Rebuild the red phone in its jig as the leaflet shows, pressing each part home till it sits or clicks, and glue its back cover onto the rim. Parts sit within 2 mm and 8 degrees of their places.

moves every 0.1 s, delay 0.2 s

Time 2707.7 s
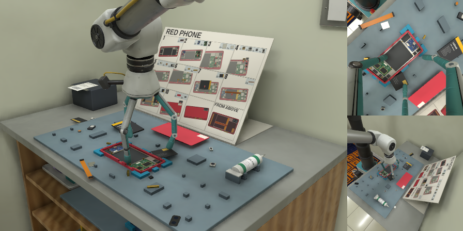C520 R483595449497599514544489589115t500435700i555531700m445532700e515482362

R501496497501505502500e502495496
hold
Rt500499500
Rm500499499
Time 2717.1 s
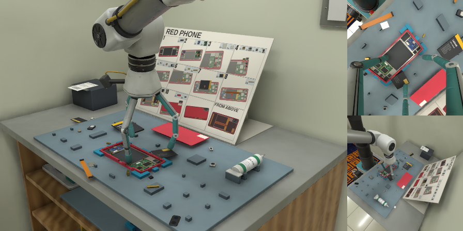C520 R484595448497599514548489587113t500438700i555531700m445533700e516481361

Rm500499499
hold
R498503500
R498508499
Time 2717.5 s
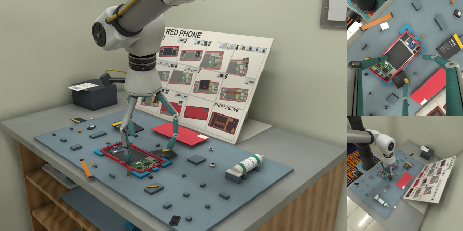C520 R484594448496599515548489587114t500436699i555531700m445532700e516481360

R497510500500498500500
R496509501500495500500
R495507501500494500500
R496506501
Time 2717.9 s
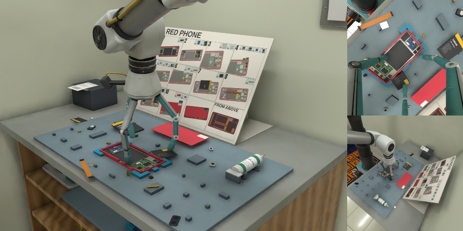C520 R484596448496599515548489587115t500436699i555531700m444531699e516482360

hold
Rt500499501
Rm501501501
Rt500500501
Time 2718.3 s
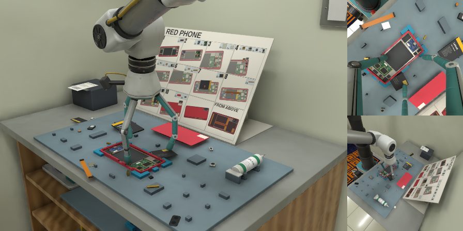C520 R483596448496599514543490589115t500436699i555531700m444531699e516481362

hold
Rm501502501
hold
hold
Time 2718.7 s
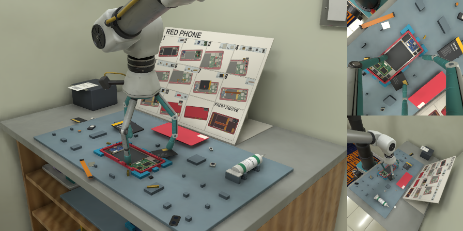C520 R483595448497599514543489589115t500435700i555531700m444531699e516481362

Rm501503501
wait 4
Rm501503502
hold
Rm502504502
R499505499501501502500
R501499498501504502500
R501496498501506502500t500501500m501504500
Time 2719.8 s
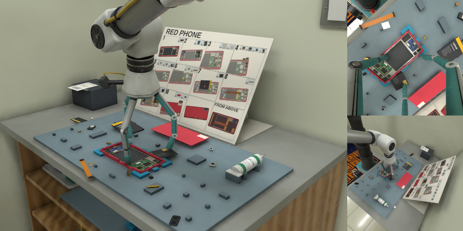C520 R483595448497599514544489589115t500436700i555531700m444531700e515482362

hold
Rt500500499m499500499
Rt500499500m499498499
Rm499497499
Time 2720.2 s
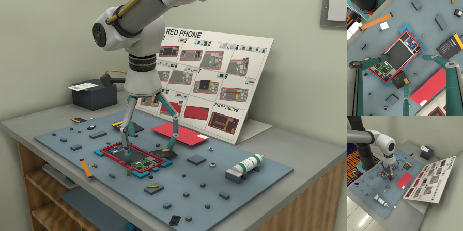C520 R484594448496599515549489587115t500437700i555531700m446535700e516481360

hold
R499501499
R498505499500500499500
R498509499500499499500
R497510500500496499500
R496507501500494500500
